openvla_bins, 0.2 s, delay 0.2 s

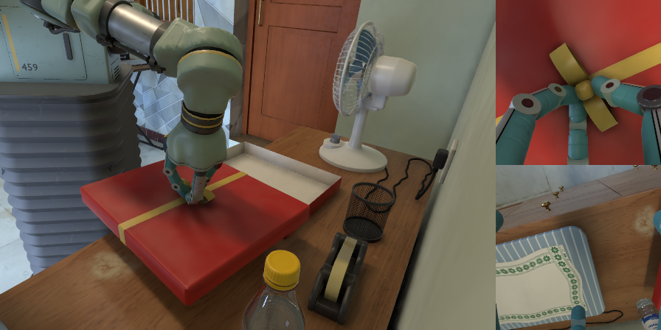R -383 -2 362, -7 89 45, 98 -2 19, 142, tips 0 -82 147, 71 41 147, -71 41 147. L -102 46 550, -23 72 66, 66 -38 65, 9, tips 0 22 146, 4 -5 145, -8 -5 145. Camera 414, 6 -89 -45

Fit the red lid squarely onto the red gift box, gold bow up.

128 128 128 128 128 128 255 128 128 128 128 128 128 128 128 128 147 115 157 129 126 125 0 128 130 128 130 127 129 126 128 129
